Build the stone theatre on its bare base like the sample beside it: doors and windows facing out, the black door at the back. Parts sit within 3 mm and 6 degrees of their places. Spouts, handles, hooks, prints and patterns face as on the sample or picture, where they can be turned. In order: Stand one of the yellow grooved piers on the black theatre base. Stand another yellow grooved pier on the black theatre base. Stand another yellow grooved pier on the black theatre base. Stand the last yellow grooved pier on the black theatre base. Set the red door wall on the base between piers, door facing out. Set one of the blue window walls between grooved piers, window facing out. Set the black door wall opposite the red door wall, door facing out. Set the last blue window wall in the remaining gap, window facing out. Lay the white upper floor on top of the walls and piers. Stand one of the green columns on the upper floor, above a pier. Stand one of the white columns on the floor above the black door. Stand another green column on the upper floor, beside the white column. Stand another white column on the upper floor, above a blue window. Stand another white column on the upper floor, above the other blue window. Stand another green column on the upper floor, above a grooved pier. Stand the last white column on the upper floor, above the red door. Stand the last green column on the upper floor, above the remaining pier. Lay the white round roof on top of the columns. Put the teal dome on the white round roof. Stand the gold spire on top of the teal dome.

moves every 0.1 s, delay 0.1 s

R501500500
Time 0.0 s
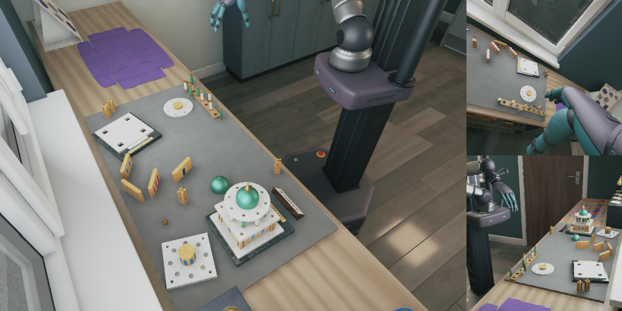C547 R501622518500600500404500473096t515488623i521606624m504606625r487607622l472604602e593585585

hold
Ri501500500r500489501l500498501
Ri502500500m501500500r500458494l502476507
R501499499m502500500r502437467l506446496
Rm502500500r503451448l507440468
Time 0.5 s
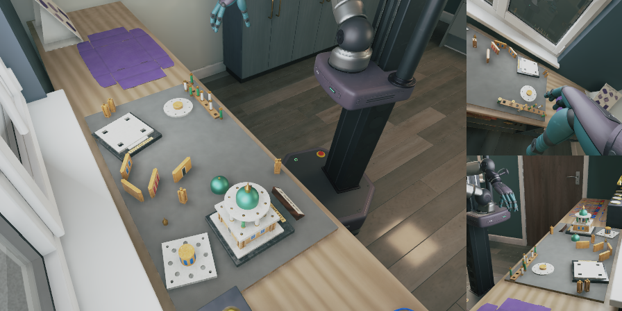C547 R501622518500600500404500473096t515488623i523605624m505606625r488560612l474575609e593585585

Ri501500500l505463455
Rl501490466
hold
Rr500500498l500502495
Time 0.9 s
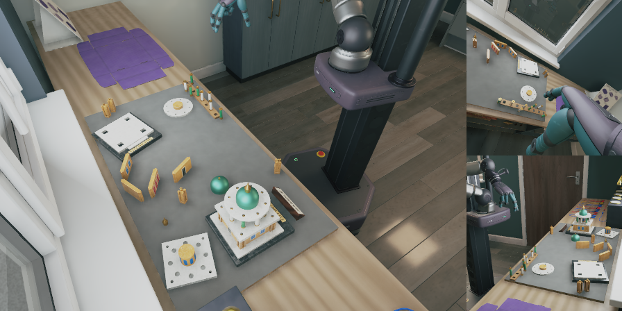C547 R501622518500600500404500473096t515488623i524605624m506606625r490539570l478538563e593585585

Rr500501496l501501497 B505500500
Rr500501496 B517499500
Rr500500498l500500499 B533498500
Rr500500499 B547496500
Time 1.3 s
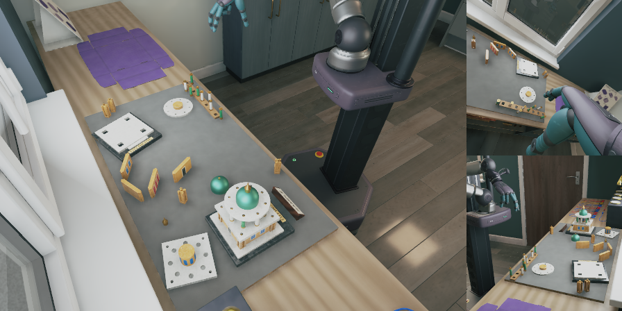C547 R495622517499600500404499473096t515488623i524605624m506606625r490540567l479539560e586585584

B554496500
B554496500
B547497500
B535498500
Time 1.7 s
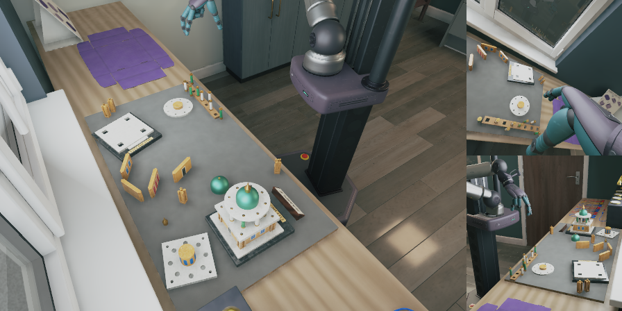C547 R469623511500600500404500473096t515488623i524605624m506606625r490540566l479539560e564585579

B519499500
hold
hold
hold
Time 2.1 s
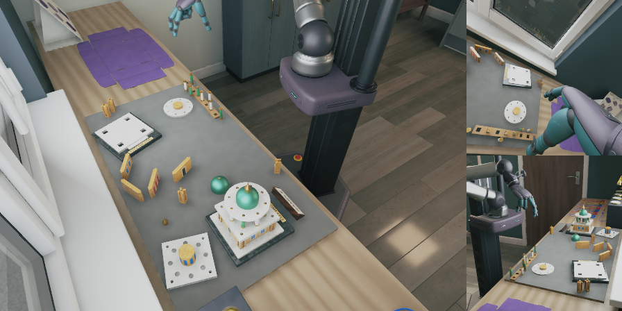C547 R468622511500600500404500473096t515488623i524605624m506606625r490540566l479539560e560585578

hold
hold
hold
hold
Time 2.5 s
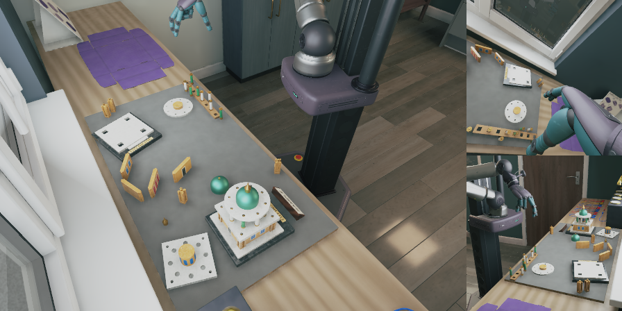C547 R467622511500600500404500473096t515488623i524605624m506606625r490540566l479539560e559585578

hold
R502504486500501500500t500511501i500485501m500488500
R504510472500502500500
R505516454500503500500t500513501i500488500m500488500e482479483
R506520443500503500500t500512500i500489500m500488500e475474476
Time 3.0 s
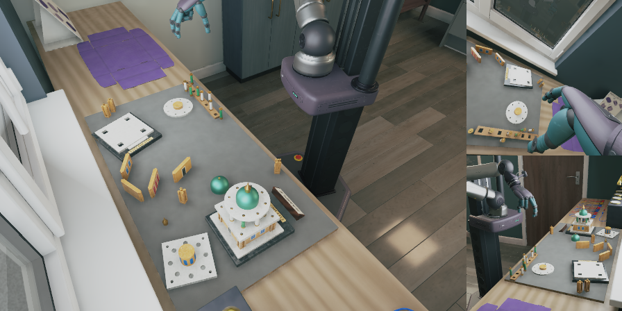C547 R468624506500600500403500474080t515498624i524591626m506595625r490540566l479539560e556581575

R507523437500503500500t500512500i500488500m500488500e469471470
R508524435500504500500t500511500i500489500m500488500e467469463
R508524435500504501500t500511500i500489500m500488500e465468458
R509524435500504501500t500510500i500495500m500489500e464469452
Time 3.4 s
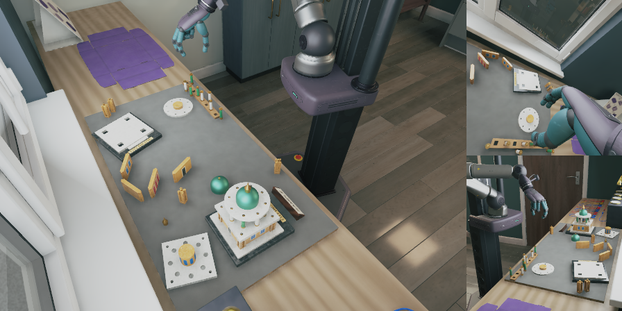C547 R470632485501600500402501478052t515512625i524578626m506580625r490540566l479539560e545571564

R512524436500504500500t500508500i500495500m500495500e465471448
R516524437499504500500t500503500i500498500m500497500e467475445
R522525439500505500500t500499500i500499500e470478444
R527525441500505501500t500507499i500496499m500495499r500500499l500500499e471483442
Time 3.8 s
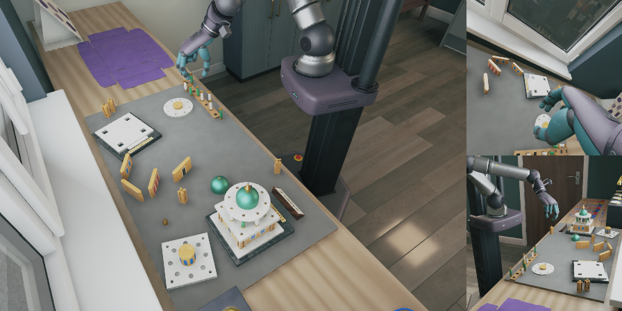C547 R474641463501600500401501483036t515521625i524572626m506572625r490540566l479539560e534562546

R533526445500505501500t500501500i500499500m500499500r499500500l501500500e474486442
R538526448499504501500t500501500i500501500m500501500r499500500e476490443
R543526453499504500500r500500501e478494444
R548526457499504500500i500501500e479497444
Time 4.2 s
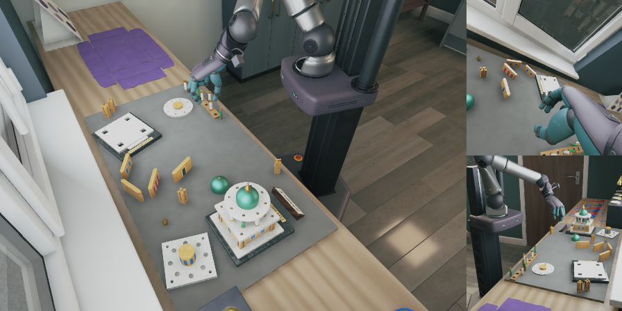C547 R485650445500600500401500488033t515523624i524571625m506571625r490540566l479539560e525558526

R552525463500504500500e481500445
R556525467500504500500e484503444
R559524471500504500500r500500499e486506443
R561524473500504500500e488509441
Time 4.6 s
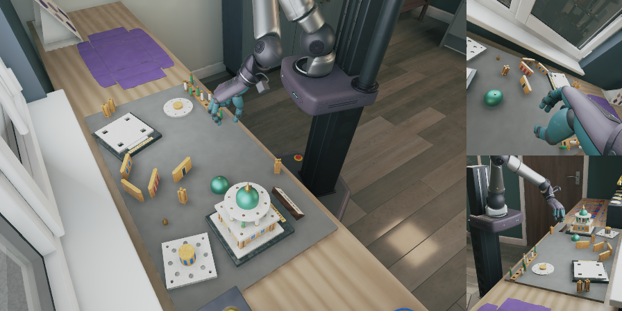C547 R504660431500600500400500494034t515523624i524571625m506572625r490540567l479539560e520559507

R561524475500504500500e489512437
R561524476500504500500e492515434
R559527477500504500500e494520431
R555529479500504500500e498524431
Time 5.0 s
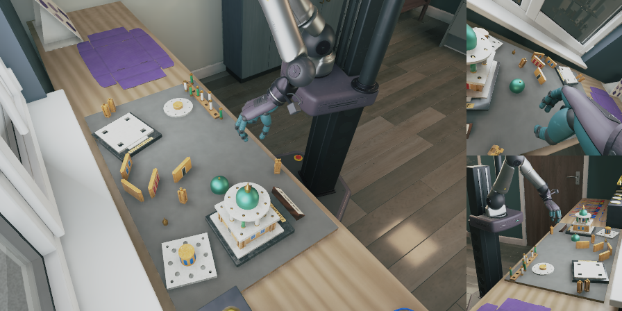C547 R522667423500600500400500498034t515523624i524571625m506572625r490540566l479539560e516563486

R544529483e499524441
R531527489e500522455
R517518495
hold
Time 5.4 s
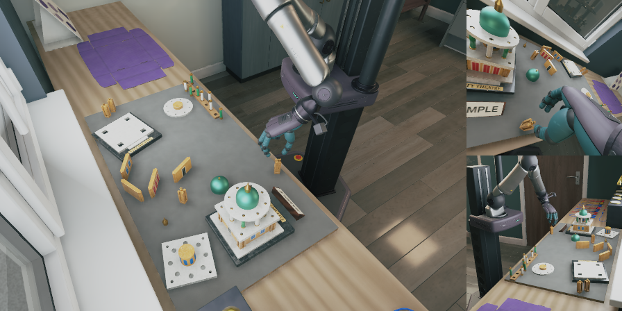C547 R536677417500600500400500501034t515523624i524571625m506572625r490540566l479539560e516571469

hold
R501500501
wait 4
R501499502
hold
R501498502
hold
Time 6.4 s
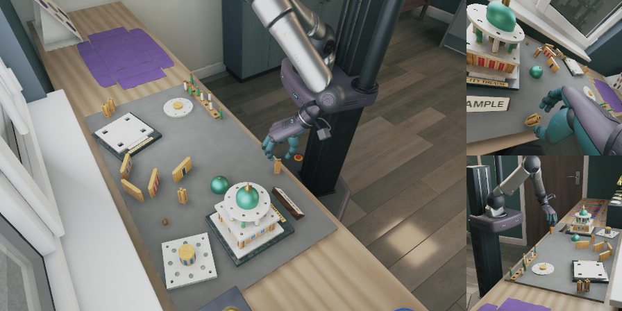C547 R537678417500600500400500501034t515523624i524571625m506572625r490540566l479539560e517571468

R501499501
hold
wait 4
R500511502500501500500t500505500i500495500m500495500
R499522502499502500500
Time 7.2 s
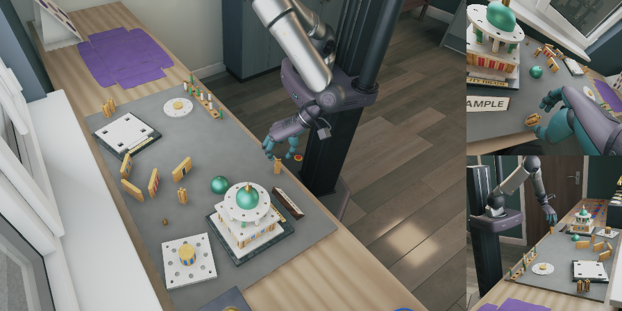C547 R537678417500600500400500501034t515523624i524571625m506571625r490540566l479539560e516572468

R499527501t500505500i500495500m500495500
R499523501t500504500i500495500m500495500
R500514501t500504500i500495500m500495500e495512490
Rt500504500i500495500m500495500
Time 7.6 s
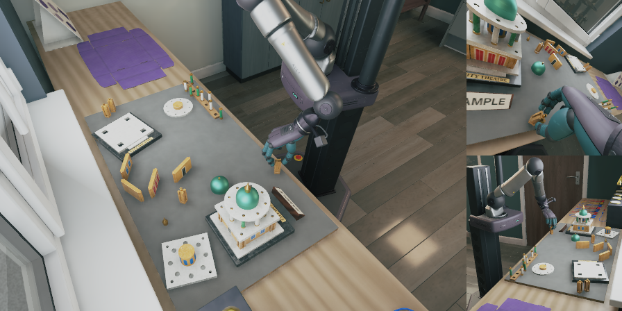C547 R537686417500600500400500503020t515529624i524564625m506564625r490540566l479539560e515577463

Rt500504500i500495500m500495500
Rt500499500i500495500m500495500
R501500501t500503499i500499499m500499499
Rt501509497i499498498m500498498r500500498l500500498
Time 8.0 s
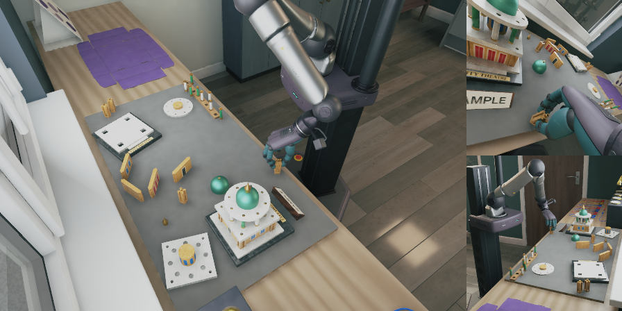C547 R537687417500600500400500503015t515529625i524559626m506560626r490540566l479539560e514577462

Rt501514496i499497498m500497498r500500497l500500497
Ri499495499r500500497
Rt501510497m500495498r500500497l501500497
Rr500500497
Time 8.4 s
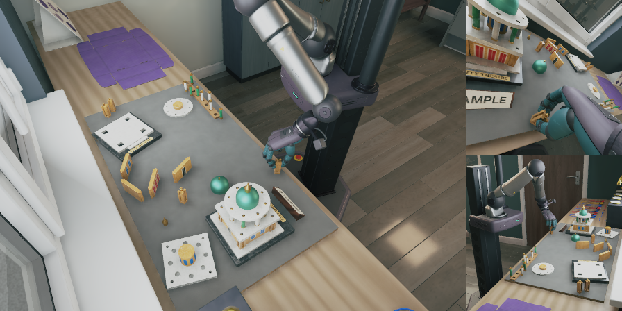C547 R537687417500600500400500503013t515533624i524561625m506561625r490540562l479539556e514577462

Ri499494498r500500497l501501498
Rr500500497l500500498
R500494501
R500485501r500501497l500500498
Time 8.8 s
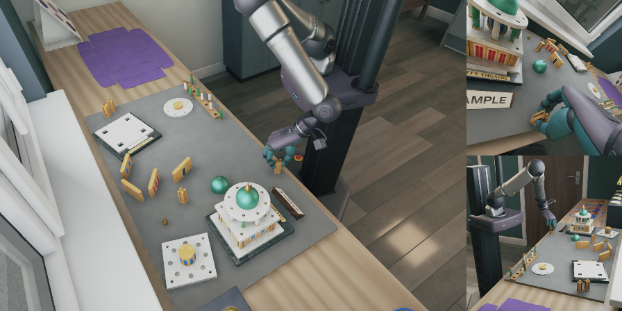C547 R537687417500600500400500503013t515532624i524560625m506561625r490540559l479540554e514577462

R493476504500498500500
R481471509500496500500
R465474516500493500500r499501499l500501499e496476553
R451480521500490500500e493479562
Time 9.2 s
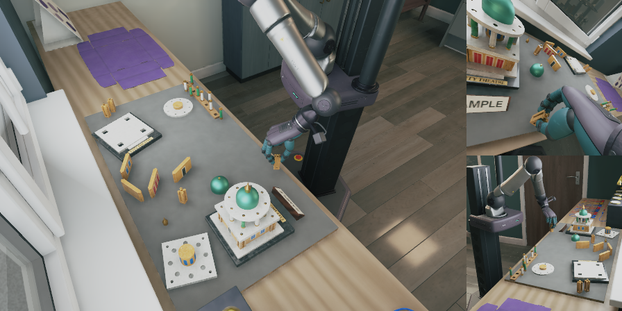C547 R531679419500600500400500499013t515532624i524560625m506561625r490541557l479540552e515570473

R443487523500488500500e493483565
R440492525500487501500r500502499l500501499e496486564
R440494525500486501500e499489561
R440495526500486501500e502492558
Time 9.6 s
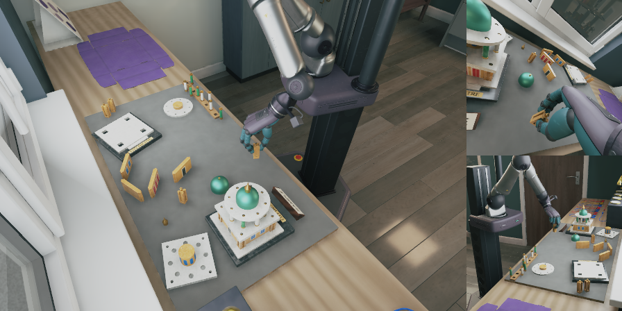C547 R514676426500600500401500486013t515532624i524560625m506561625r490542556l478541551e513565495

R439496526499487500500
R439496526499487500500
R439496525499487501500
R439496525500487501500
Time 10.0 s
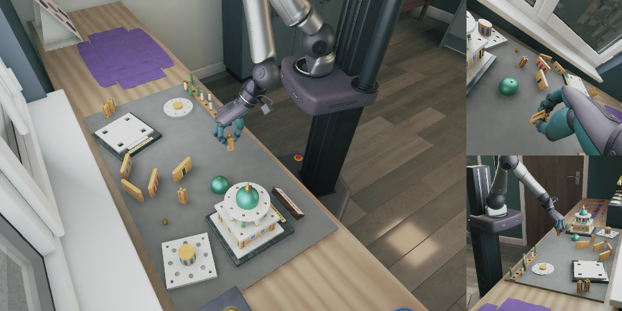C547 R493675434501600500404501471013t515532624i524560625m506561625r490543556l478542551e514563512

R439496525500487501500e502506537
R438496526500487501500
R439496526499487501500
R439495526499486501500
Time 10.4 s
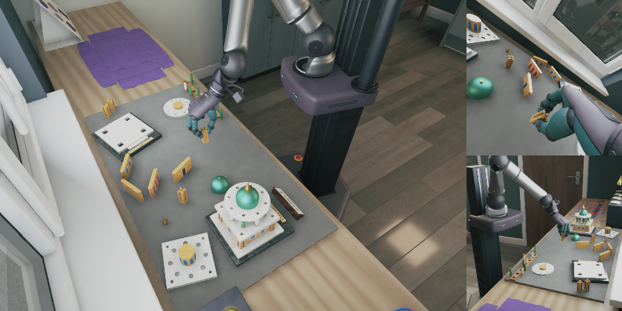C547 R472674442500600500410500457013t515532624i524560625m506561625r490543556l478542551e515566523

R439496525500486501500e491519527
R438495525500486501500e485530532
R438496525500487501500e480543538
R439496525500487501500e478553540
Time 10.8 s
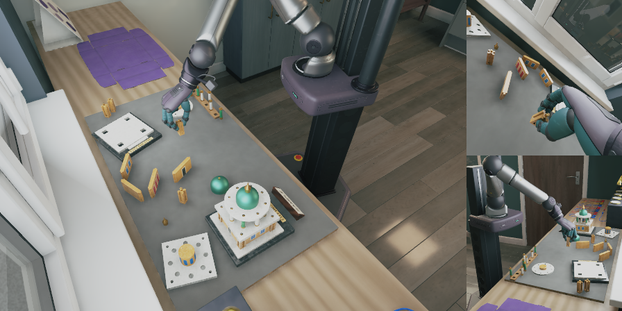C547 R452672450500600500418500443013t515532624i524560625m506561625r490543556l478542551e510574533

R439498525500486501500
R440500525500486501500
R446506523500487501500
R456513519500490500500
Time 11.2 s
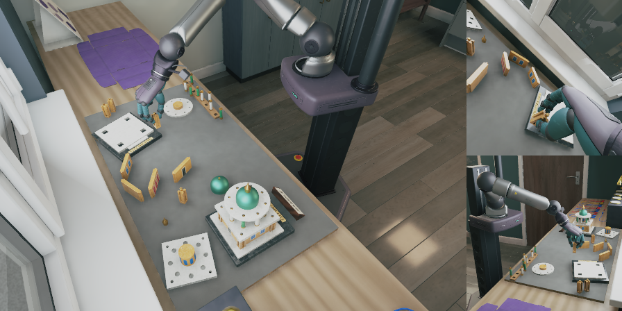C547 R428672459500600500429500430013t515532624i524560625m506561625r490543556l478542551e503595544

R470517513500493500500
R484516506500496501500
R495511502500498501500
hold
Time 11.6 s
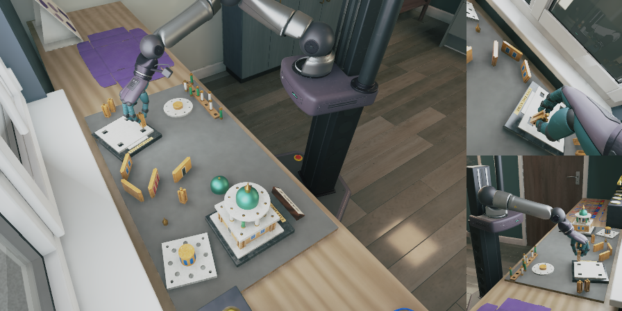C547 R420677462500600499433499426013t515532624i524560625m506561625r490543556l478542551e499604544

hold
hold
hold
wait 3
R501499499
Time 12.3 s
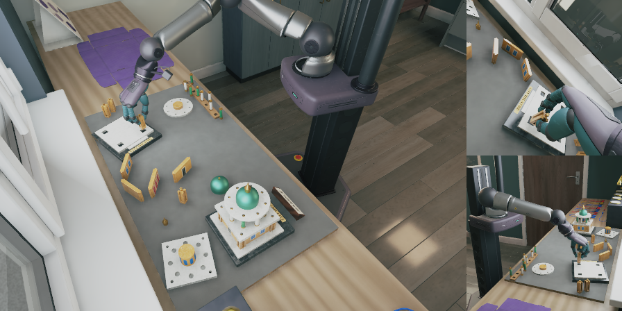C547 R420678462500600499433499426013t515532624i524560625m506561625r490543556l478542551e499605544

hold
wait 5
R501500500
R501502500499500500500
R500505501
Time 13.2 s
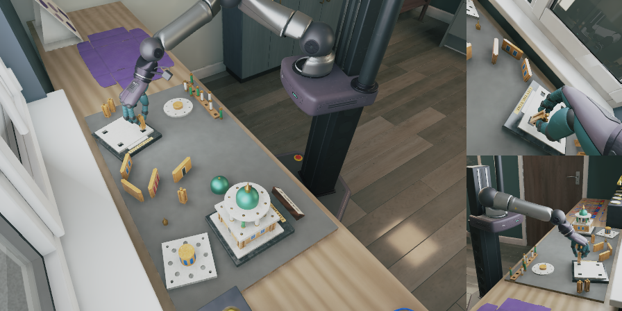C547 R420679462500600499433499426013t515532624i524560625m506561625r490543556l478542551e499605544

R500506501
R500507501499500500500
R501507500
R501507500e499508502
